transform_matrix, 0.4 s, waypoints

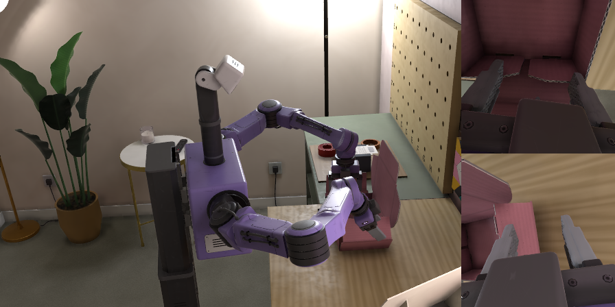R 514 -156 138, 56 23 -80, -10 -94 -34, 58. L 513 163 84, 0 0 -100, -97 25 0, 87. Base. Camera -8 -1486 1063, 7 90 -42, 99 -11 -8
right matrix: 0.824 -0.104 0.557 0.514 -0.271 -0.936 0.226 -0.156 0.498 -0.337 -0.799 0.138; gripper: 0.058
left matrix: -0.255 -0.967 0.005 0.513 -0.967 0.255 0.004 0.163 -0.005 -0.004 -1.000 0.084; gripper: 0.087
base: 0.000 0.000 0.000

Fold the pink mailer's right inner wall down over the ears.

right matrix: 0.811 -0.100 0.577 0.527 -0.360 -0.863 0.355 -0.115 0.462 -0.496 -0.735 0.104
left matrix: -0.258 -0.966 -0.005 0.515 -0.966 0.258 0.003 0.164 -0.002 0.005 -1.000 0.078; gripper: 0.086
